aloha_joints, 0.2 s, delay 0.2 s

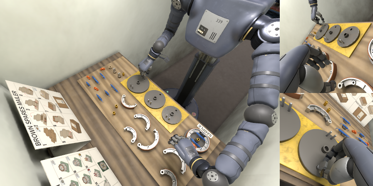R joints -24 20 -15 135 -7 -73 28, 343 -196 67, 1 -2 -100, 100 -4 1, 5, tips 15 33 124, 16 61 125, 7 45 63, -10 43 56, -22 42 51. L joints 55 33 -42 45 99 -102 -113, 565 273 144, 2 -24 -97, 44 87 -21, 40, tips 15 -19 124, 21 -74 126, 4 -74 125, -12 -75 122, -27 -77 109. Torso joints 787. Base. Camera 806 239 800, -39 -40 -83, -75 66 3
[0.969, 0.576, -0.731, 0.793, 1.725, -1.786, -1.976, 0.42, 0.015, -0.019, 0.124, 0.021, -0.074, 0.126, 0.004, -0.074, 0.125, -0.012, -0.075, 0.122, -0.027, -0.077, 0.109, -0.420, 0.351, -0.270, 2.362, -0.116, -1.270, 0.491, 0.05, 0.015, 0.033, 0.124, 0.016, 0.061, 0.125, 0.007, 0.045, 0.063, -0.010, 0.043, 0.056, -0.022, 0.042, 0.051, 0.787, 0.000, 0.000, 0.000]

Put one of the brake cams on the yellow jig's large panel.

[0.968, 0.576, -0.731, 0.794, 1.725, -1.786, -1.975, 0.42, 0.015, -0.019, 0.125, 0.021, -0.074, 0.126, 0.004, -0.074, 0.125, -0.012, -0.074, 0.122, -0.027, -0.077, 0.110, -0.429, 0.350, -0.271, 2.336, -0.122, -1.235, 0.496, 0.00, 0.017, 0.044, 0.121, 0.017, 0.051, 0.122, 0.007, 0.045, 0.063, -0.010, 0.043, 0.056, -0.021, 0.042, 0.051, 0.787, 0.000, 0.000, 0.000]
